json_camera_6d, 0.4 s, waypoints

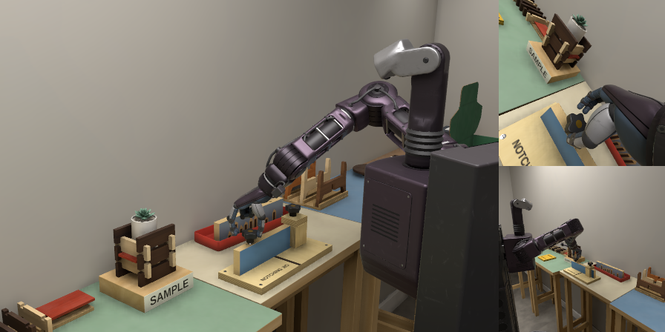R -6 155 1378, -1 96 28, -96 -9 28, 44, tips 11 11 104, 20 67 106, 5 67 106, -9 34 50, -19 34 45. Base. Camera 641, 1 -96 -28
{"arm": {"position": [-0.006, 0.155, 1.378], "rotation": [-0.290, 0.260, -0.921, -0.957, -0.090, 0.276], "gripper": 0.044, "thumb": [0.011, 0.011, 0.104], "index": [0.020, 0.067, 0.106], "middle": [0.005, 0.067, 0.106], "ring": [-0.009, 0.034, 0.050], "little": [-0.019, 0.034, 0.045]}, "base": [0.000, 0.000, 0.000]}

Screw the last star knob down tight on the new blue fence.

{"arm": {"position": [-0.030, 0.159, 1.365], "rotation": [-0.167, 0.268, -0.949, -0.986, -0.056, 0.158], "gripper": 0.031, "thumb": [0.014, 0.013, 0.104], "index": [0.020, 0.067, 0.106], "middle": [0.005, 0.067, 0.106], "ring": [-0.009, 0.033, 0.055], "little": [-0.018, 0.034, 0.049]}, "base": [0.000, 0.000, 0.000]}
